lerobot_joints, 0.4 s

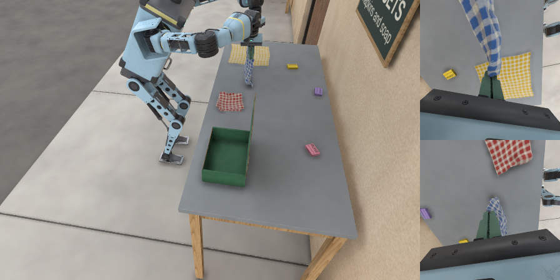R joints 133 31 -93 89 98 -91 -31, 563 -153 212, 9 1 -100, -100 2 -9, 2. L joints 133 21 -93 82 99 -91 120, 571 91 213, 8 0 -100, -86 51 -8, 2. Torso joints 386. Base. Camera 554 -1558 973, -11 69 -71, 99 15 0
{"right_j1.pos": 132.9, "right_j2.pos": 31.4, "right_j3.pos": -93.2, "right_j4.pos": 89.4, "right_j5.pos": 98.3, "right_j6.pos": -91.4, "right_j7.pos": -31.1, "right_grip.pos": 2, "left_j1.pos": 132.6, "left_j2.pos": 21.3, "left_j3.pos": -93.1, "left_j4.pos": 82.2, "left_j5.pos": 98.6, "left_j6.pos": -91.2, "left_j7.pos": 120.4, "left_grip.pos": 1, "t1.pos": 385.8, "forward.pos": 0.0, "left.pos": 0.0, "turn_left.pos": 0.0}

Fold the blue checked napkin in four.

{"right_j1.pos": 130.7, "right_j2.pos": 35.5, "right_j3.pos": -93.9, "right_j4.pos": 100.2, "right_j5.pos": 95.1, "right_j6.pos": -88.3, "right_j7.pos": -24.1, "right_grip.pos": 3, "left_j1.pos": 130.5, "left_j2.pos": 25.2, "left_j3.pos": -94.0, "left_j4.pos": 93.5, "left_j5.pos": 95.5, "left_j6.pos": -88.1, "left_j7.pos": 127.6, "left_grip.pos": 1, "t1.pos": 385.8, "forward.pos": 0.0, "left.pos": -0.1, "turn_left.pos": 0.0}
